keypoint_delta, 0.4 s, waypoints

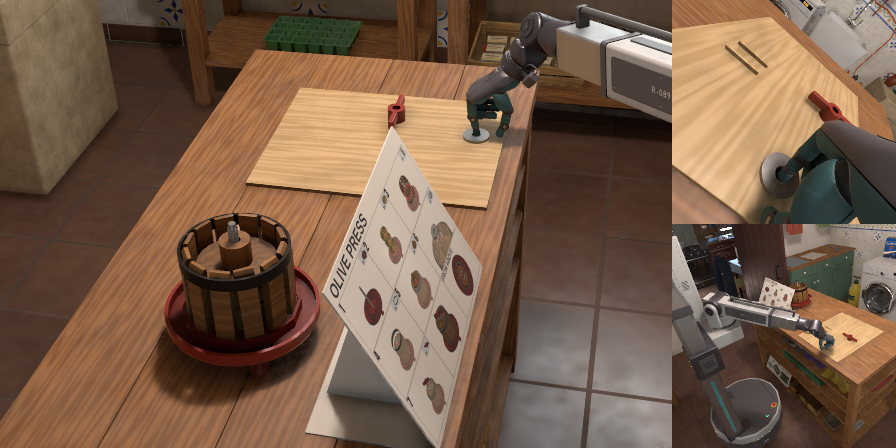R 246 1113 1849, 8 100 -3, -97 9 25, 14, tips 15 25 122, 15 70 123, 6 36 87, -9 31 79, -18 33 70. Base. Camera 1137, -3 58 81, 100 5 0

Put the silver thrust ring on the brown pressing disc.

R514501555495500503504500500t500500500i500500500m500500500r500500500l500500500 B500500500
